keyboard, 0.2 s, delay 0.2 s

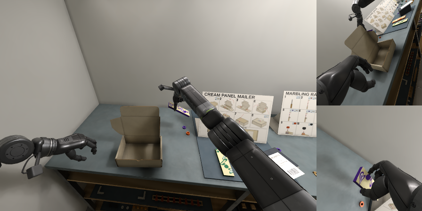R 115 453 637, 0 100 -1, 16 1 99, 29, tips 19 16 124, 20 75 126, 6 45 63, -10 43 55, -22 42 50. L -297 468 303, 15 98 15, -69 21 -70, 25, tips 15 -27 124, 24 -67 125, 6 -66 125, -10 -40 66, -22 -39 60. Base. Head 0 35. Camera 649, 0 57 82, 100 0 0

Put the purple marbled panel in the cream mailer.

R> a3 w1 x15 B 0 0 -0.3
